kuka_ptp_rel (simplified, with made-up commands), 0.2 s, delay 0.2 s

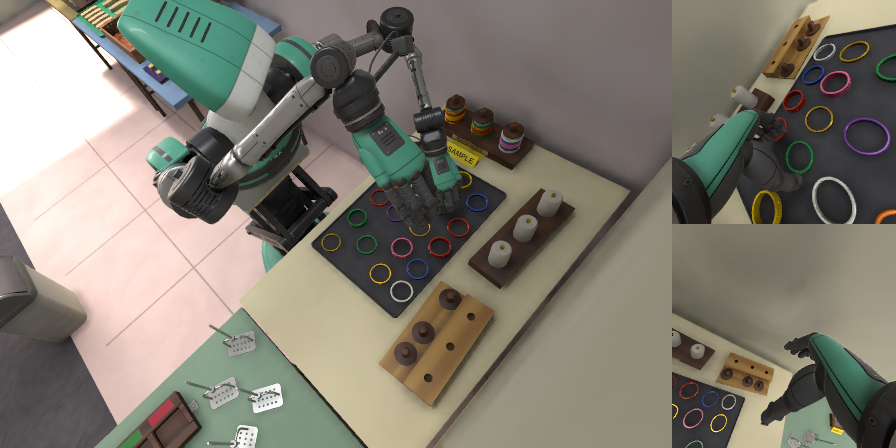R joints 133 6 -76 52 -106 102 -128, 586 -17 472, 0 0 -100, 99 -17 0, 96, tips 15 -12 123, 21 106 124, 4 106 125, -13 107 122, -28 104 102. L joints 82 76 -82 120 73 -49 15, 489 227 59, -1 0 -100, -84 54 1, 69, tips 15 -5 124, 21 -89 126, 4 -89 125, -12 -89 122, -27 -87 110. Torso joints 203. Base. Camera 816 -288 985, -46 26 -85, 73 66 -20

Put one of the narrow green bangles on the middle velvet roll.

R: PTP_REL {A1 -0.01, A2 -0.03, A3 -0.01, A4 -0.06, A5 -0.01, A6 -0.02, A7 -0.03}
L: PTP_REL {A1 -0.23, A2 -0.21, A3 -0.12, A4 -0.37, A5 0.12, A6 0.27, A7 -0.52}
L: GRIP(69.0)
